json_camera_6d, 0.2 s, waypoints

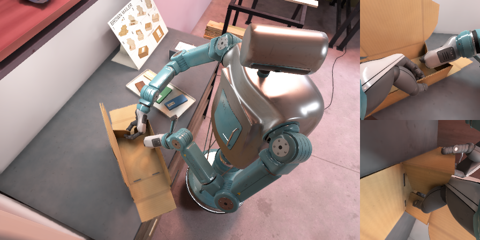R -248 71 1050, -81 51 28, 40 84 -37, 0, tips 16 36 123, 21 50 125, 7 47 124. L -126 84 1021, -14 -2 99, 95 -28 13, 5, tips 13 -29 124, 21 -48 122, 5 -49 121. Base. Camera 957, 5 -55 -83
{"right": {"position": [-0.248, 0.071, 1.050], "rotation": [0.422, 0.192, 0.886, 0.399, 0.838, -0.371], "gripper": 0.000, "thumb": [0.016, 0.036, 0.123], "index": [0.021, 0.050, 0.125], "middle": [0.007, 0.047, 0.124]}, "left": {"position": [-0.126, 0.084, 1.021], "rotation": [-0.270, -0.961, -0.059, 0.952, -0.275, 0.133], "gripper": 0.005, "thumb": [0.013, -0.029, 0.124], "index": [0.021, -0.048, 0.122], "middle": [0.005, -0.049, 0.121]}, "base": [0.000, 0.000, 0.000]}

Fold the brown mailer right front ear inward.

{"right": {"position": [-0.250, 0.077, 1.060], "rotation": [0.404, 0.200, 0.893, 0.403, 0.837, -0.370], "gripper": 0.000, "thumb": [0.019, 0.066, 0.109], "index": [0.019, 0.030, 0.114], "middle": [0.005, 0.039, 0.120]}, "left": {"position": [-0.127, 0.084, 1.021], "rotation": [-0.264, -0.963, -0.060, 0.954, -0.270, 0.128], "gripper": 0.034, "thumb": [0.014, -0.018, 0.124], "index": [0.021, -0.071, 0.124], "middle": [0.005, -0.071, 0.124]}, "base": [0.000, 0.000, 0.000]}
